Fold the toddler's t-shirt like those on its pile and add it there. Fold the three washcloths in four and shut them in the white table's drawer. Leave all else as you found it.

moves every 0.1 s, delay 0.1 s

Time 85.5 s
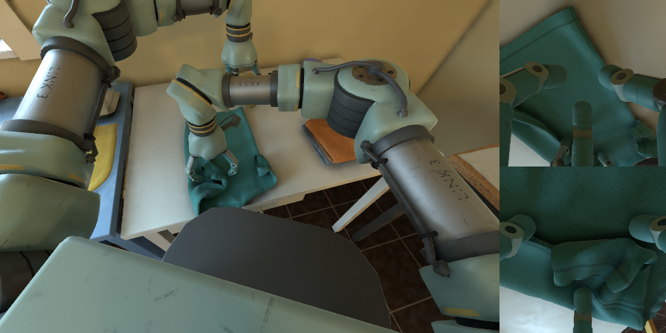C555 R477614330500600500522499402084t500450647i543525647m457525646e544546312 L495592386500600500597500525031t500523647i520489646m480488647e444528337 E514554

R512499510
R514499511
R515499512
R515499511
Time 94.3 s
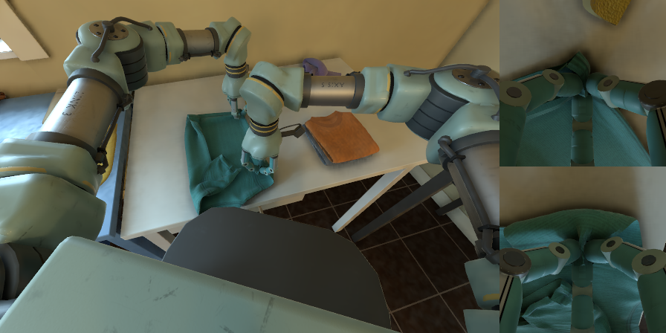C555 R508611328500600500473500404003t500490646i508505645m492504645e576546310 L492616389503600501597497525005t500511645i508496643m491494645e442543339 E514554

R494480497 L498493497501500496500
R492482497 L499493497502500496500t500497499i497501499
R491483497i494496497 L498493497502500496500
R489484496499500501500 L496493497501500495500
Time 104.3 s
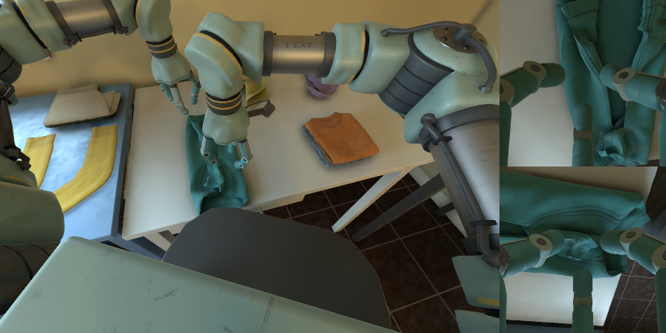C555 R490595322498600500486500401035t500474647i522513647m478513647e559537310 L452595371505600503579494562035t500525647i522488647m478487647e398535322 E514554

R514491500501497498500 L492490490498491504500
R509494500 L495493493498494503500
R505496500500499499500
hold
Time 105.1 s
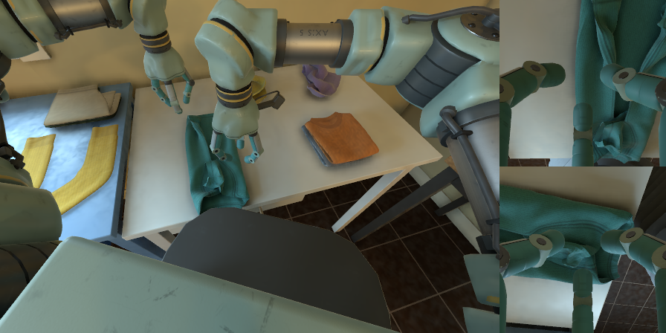C555 R494592323501600500490500400035t500474647i522513647m478513647e563533309 L449592368500600500571500570034t500525647i522488647m478487647e398532320 E514554

R520500512500497500500t500501500i499499500m501499500 L521499502t500499500i499500500m501500500
R527500517500496500500t500501500 L529500503m501500500
R534500523500494500500 L536500505m499499501
R538499526500494500500 L541500506i501500500m499500500
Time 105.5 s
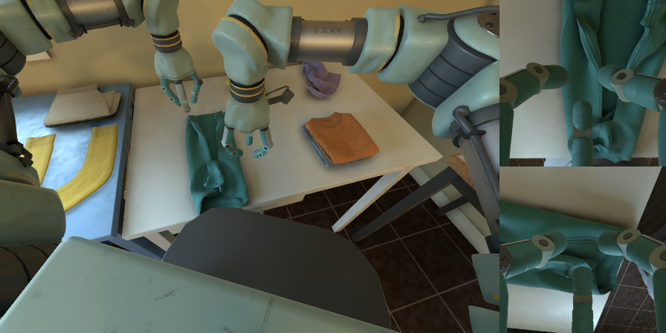C555 R501592328501600500494500400030t500476646i520512646m480511647e568533309 L457592369500600500571500570030t500523646i520488647m480488646e402532323 E514554

R541500528500494500500 L543500506
R541500528501494500500 L544500506
R541500528501493500500 L544500506
R541500528500493500500 L544500506500499500500
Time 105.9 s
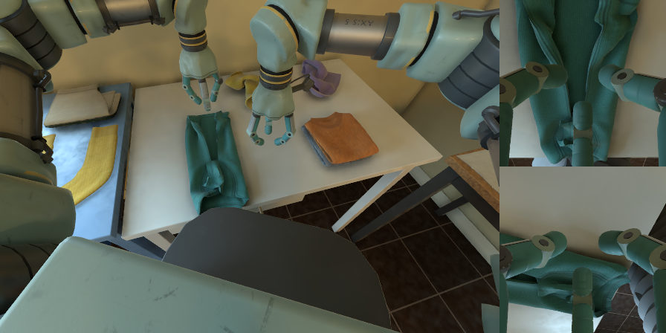C555 R514593338500600500501500400031t500477647i520512647m480511647e576532307 L471593372500600500571500570031t500524646i520489646m480488646e413532329 E514554

R542500528500493500500 L544500506
R542500528500493500500 L544500506
R542500528501493500500 L544500506
R541500528501493500500 L543500506
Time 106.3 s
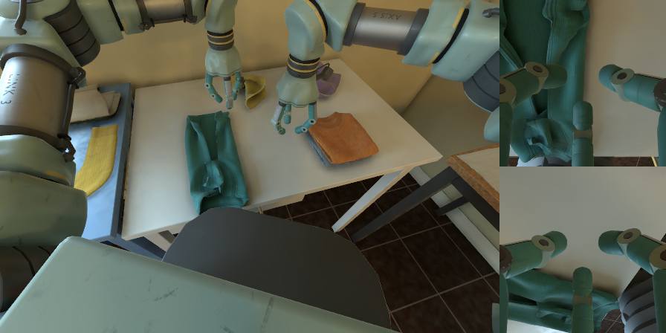C555 R528593348500600500510500400031t500477647i520512647m480511647e583531304 L486593375500600499571501571031t500524646i520489646m480488646e426532334 E514554

R541500528501494500500 L543500506501499500500
R541500528500494500500 L543500506
R542500528500493500500 L544500506
R541500528500493500500 L543500506
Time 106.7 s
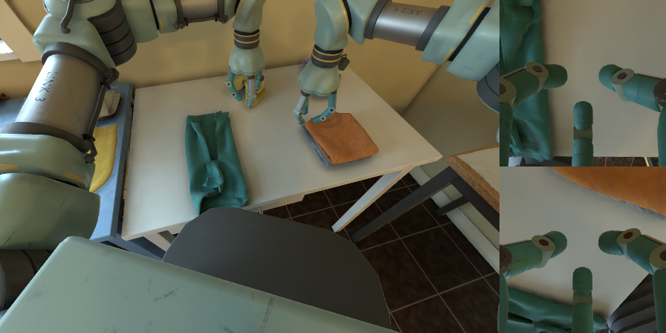C555 R542594358500600500517500402031t500477647i520512647m480511647e587531303 L500594377500600500570501571031t500524646i520489646m480488646e441532336 E514554

R538500525501494500500 L540500505
R533500522501495500500 L535500504
R526499517501496499500 L527500503
R519499512500497499500 L520499502
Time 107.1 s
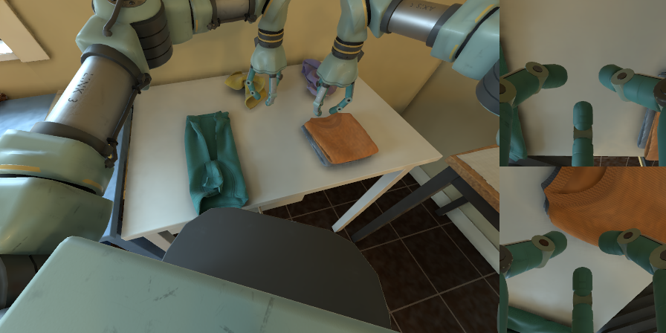C555 R555594367499600500524500403031t500477647i520512647m480511647e587532303 L514594380499600500570501571031t500524646i520489646m480488646e456533337 E514554

R510499506500498499500 L511499501
R504499502
hold
hold
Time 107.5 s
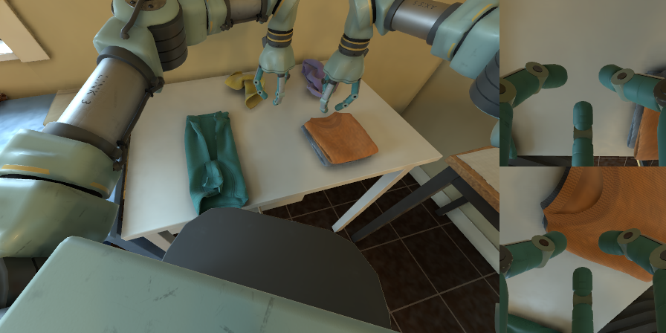C555 R559594370500600500527500404031t500477647i520512647m480511647e586533304 L518594380500600500570500571031t500524646i520489646m480488646e462534336 E514554

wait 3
R499499498 L499499498
L498499498
hold
hold
R499499499
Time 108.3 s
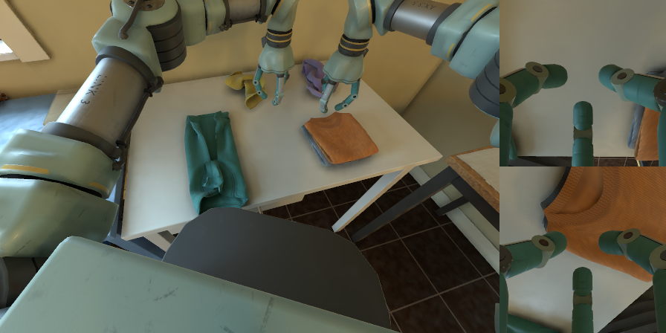C555 R559594370501600500527500404031t500477647i520512647m480511647e586533304 L517594380500600500570500571031t500524646i520489646m480488646e462534336 E514554

hold
hold
B500500508
B500499521
B500498537
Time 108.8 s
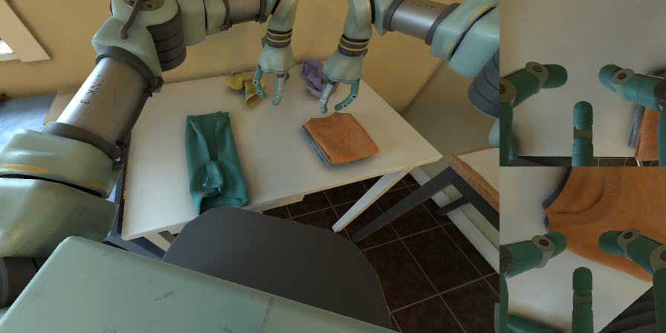C555 R558594370500600500527500404031t500477647i520512647m480511647e585533304 L517594380500600500570500572031t500524646i520489646m480488646e461534336 E514554

B500497550
B499497561
R499498498 B499496568
B500496573
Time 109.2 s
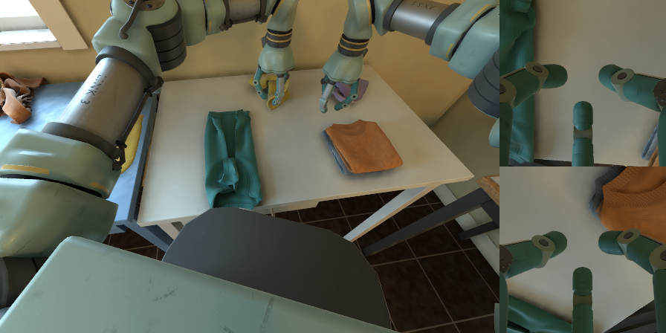C554 R557593370500600500529500404031t500477647i520512647m480511647e585531304 L516593379499600500568500573031t500524646i520489646m480488646e461532334 E514554

B500496574
B500497571
B500497564
B500497555
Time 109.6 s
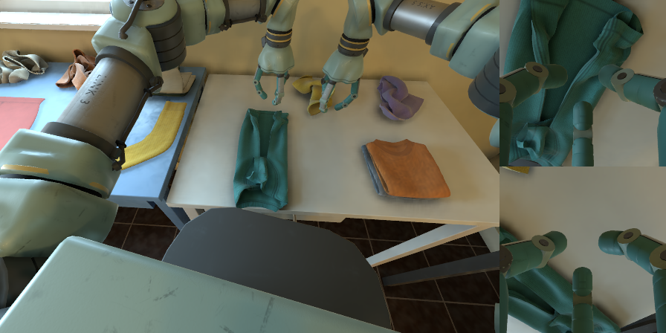C555 R556593371500600500529500404031t500477647i520512647m480511647e584532306 L514593381500600500569500573031t500524646i520489646m480488646e460533335 E514554

B499498544
B499499530
B500499514
hold
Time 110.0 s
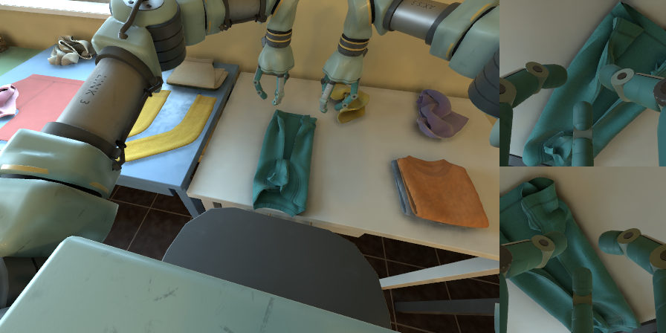C554 R558593372501600500527500404031t500477647i520512647m480511647e585532306 L517593383500600500570500571031t500524646i520489646m480488646e462533338 E514554

hold
hold
hold
hold
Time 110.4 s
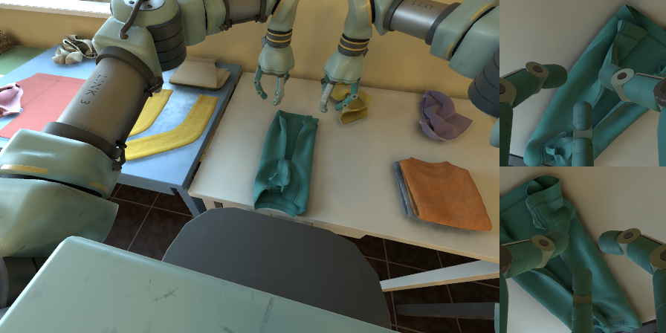C554 R559593372500600500526500403031t500477647i520512647m480511647e586532306 L518593383500600500571500571031t500524646i520489646m480488646e462533339 E514554

E495500
E477500
E454500
E441500
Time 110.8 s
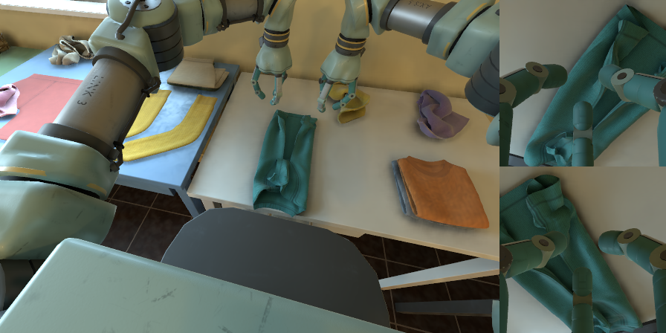C554 R558593373500600500527500404031t500477647i520512647m480511647e585532307 L517593383500600500570500571031t500524646i520489646m480488646e462533339 E513554

E449500
hold
hold
hold
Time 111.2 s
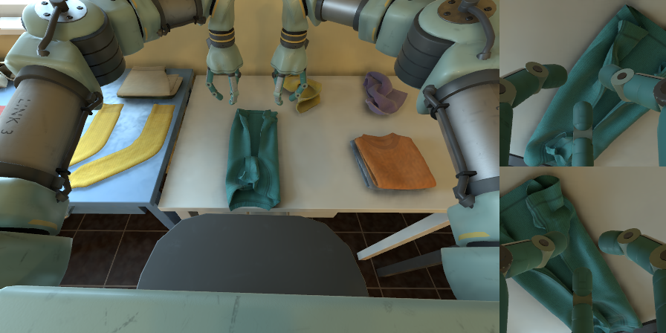C555 R527593379500600500547500412031t500477647i520512647m480511647e568532321 L484593380500600500553500585031t500524646i520489646m480488646e440533325 E501554

hold
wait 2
Rt500499500m499501500 L500499498t500501500i501499500m499499500
R500499497500502500500t500491500i508505500m492505500 L500499496500498500500t500509500i508495500m492495500
R500500495500505500500t500483500i515509500m485509500 L500500495500496500500t500518500i516491500m485491500
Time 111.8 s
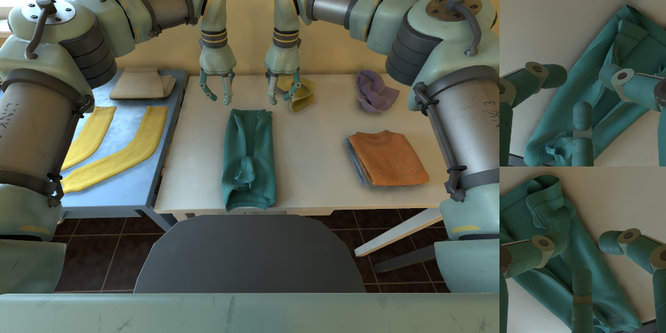C555 R523593380500600500550500413032t500476647i520512647m479512647e565532322 L480593380500600500550500586032t500524647i521488646m479488646e437533323 E500554

R500500492500508500500t500476500i521512500m479512500 L499500492500492500500t500524500i521488500m479488500
R500501489500511500500t500474500i524514500m476514500 L499500490500489500500t500526500i524486500m476486500
R501501487500514500500t500473500i525514500m475514500 L499501487500486500500t500527500i525486500m475486500
R501501485500516500500t500474500i525514500m475514500 L499501485500484500500t500528500i525486500m475486500
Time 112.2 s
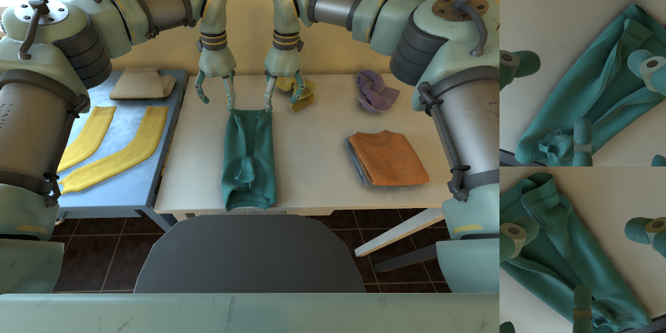C555 R522594377501600500541500409086t500448647i544525647m456525647e567532322 L480594377500600500542500591087t500552647i544475647m456475647e435533323 E500554

R500501485500517500500t500483500m483510499 L499501484500483500500
R500501484500517500500t500490499i510506499 L499501484500482500500
R500501484500517500500 L498501484500482500500i503498499
R500501484500518500500t500497500 L499501484500482500500
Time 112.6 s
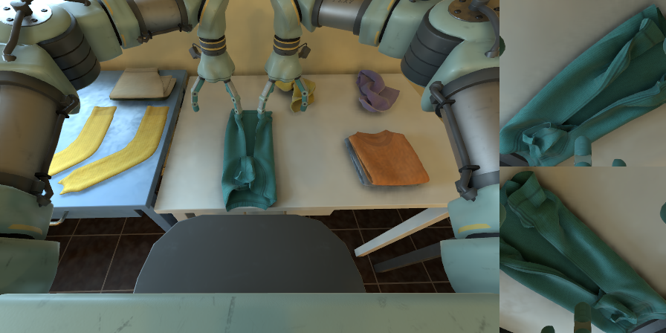C555 R523594373501600500522500402132t500427647i564537647m436537647e571532322 L480594373500600500522500597133t500576647i564463647m436463647e431533322 E500554

R500501485500518500500t500499500 L499501484500482500500t500499500
R500501485500518500500 L499501484500483500500
R500501484500517500500 L498501485500483500500
R500501484500517500500 L498501485500483500500
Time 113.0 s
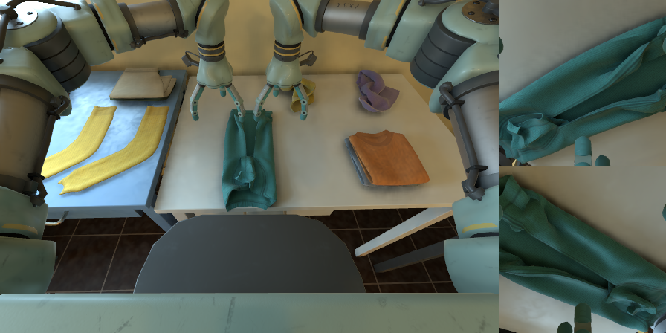C555 R522595368501600500500500400134t500425647i565538647m436537647e575532321 L479595368500600500501500600134t500575647i565463646m435463647e426534322 E500554

R500501484500517500500 L499501484500482500500
R500501485500517500500 L499501484500482500500
R500501485500518501500 L498501485500482500500
R500501485500518501500 L499501485500483499500
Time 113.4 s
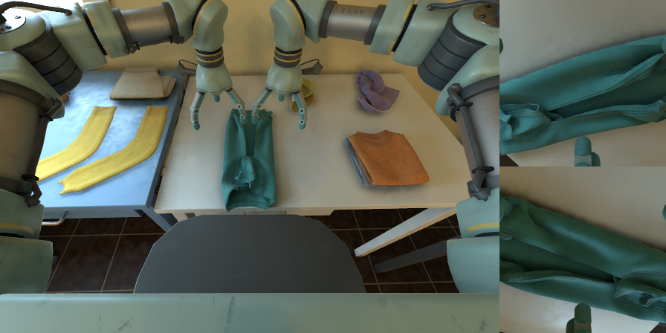C555 R522596363501600500480500402134t500425647i565538647m436537647e578533320 L479596363499600500480500598134t500575647i565463646m435463647e423535321 E500554

R500501484500517500500 L499501485500483499500
R500501484500517500500 L499501484500482500500
R500501484500517500500 L499501484500482500500
R500502485500518500500 L499501484500482500500
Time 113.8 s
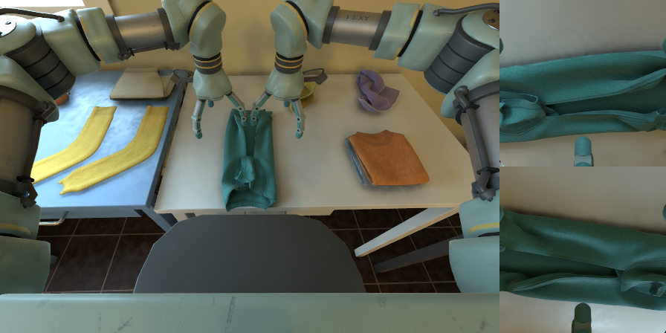C555 R522597358500600500460500408134t500425647i565538647m436537647e581535320 L478597358500600500460500592134t500575647i565463646m435463647e419537320 E500554

R500502485500518500500 L499501485500483500500
R500502485500517500500 L499502485500483500500
R500501485500517500500 L499502485500483500500
R500502485500517500500 L499502485499482500500
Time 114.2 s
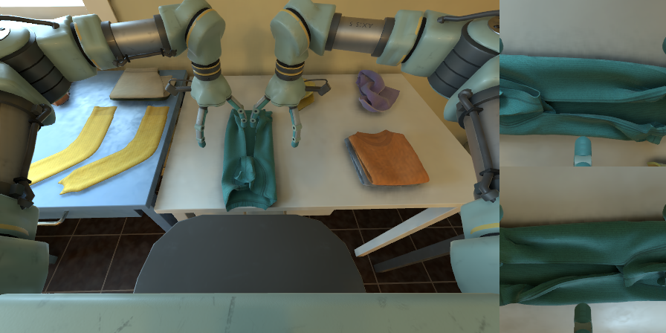C555 R522598353500600500442500419134t500425647i565538647m436537647e584536319 L478598353500600501442500581134t500575647i565463646m435463647e416538319 E500554

R500502485500518500500 L499502485499482500500
R500503485500517500500 L499502485500482500500
R500503485500517500500 L499503485500483500500
R500503485500517500500 L500503485500483500500
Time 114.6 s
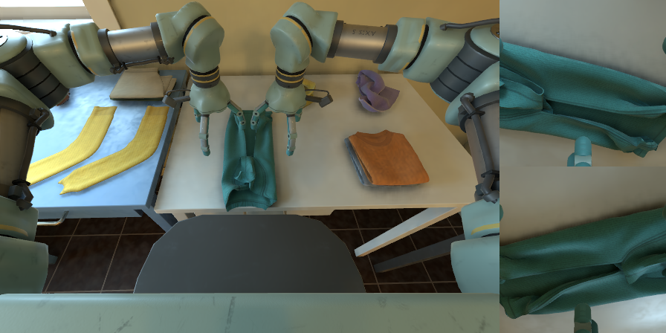C555 R522599348500600500426501433134t500425647i565538647m436537647e586538319 L478599348500600500426500567134t500575647i565463646m435463647e414541319 E500554

R499503485500518500500 L500503485500483500500
R499503485500518501500 L499503485500482500500
R499504485500517501500 L499503485500482500500
R500504485500517500500 L500504485500482500500
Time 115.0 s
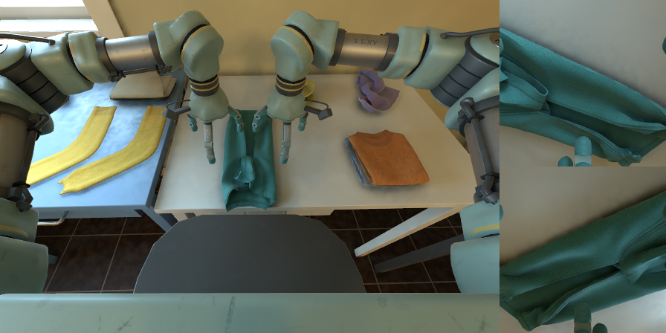C555 R522600344500600500413500450134t500425647i565538647m436537647e588541319 L477600343500600500413500550134t500575647i565463646m435463647e412543318 E500554

R500505485500517500500 L501505485500483500500
R500506484499518500500 L500507484500483500500
R499509484500518500500 L501509483500483500500
R498512483500517500500 L502512483500482500500
